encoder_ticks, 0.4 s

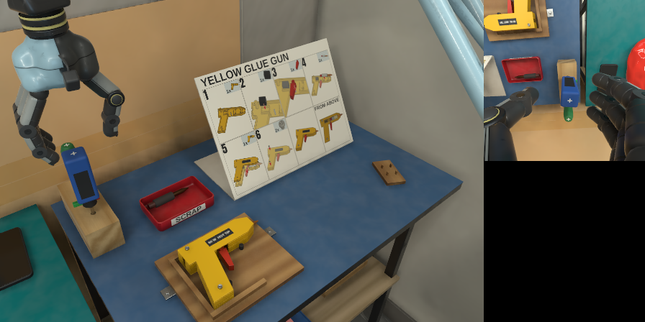R joints 7 39 18 78 -13 64 -65, 838 58 1039, 2 0 -100, 21 98 0, 79, tips 0 -52 176, 30 50 178, 0 50 178, -30 50 178. Torso joints 473. Camera 233 230 1407, 59 -53 -60, -67 -74 -1
2128,2494,2255,2934,1901,2775,1306,79,0,-52,176,30,50,178,0,50,178,-30,50,178,473

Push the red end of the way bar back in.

2155,2403,2265,3074,1918,2729,1306,80,0,-53,176,30,50,178,0,51,178,-30,50,178,473
